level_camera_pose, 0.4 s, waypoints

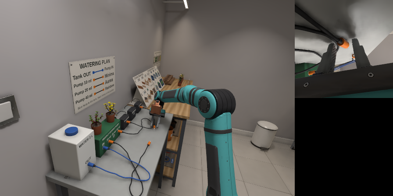R 86 551 920, -18 72 -67, 96 0 -27, 32. Camera 1420, 2 35 94, 100 -6 0
R521638480482572433596500473032

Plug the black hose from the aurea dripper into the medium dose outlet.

R521638480482572433596500473000
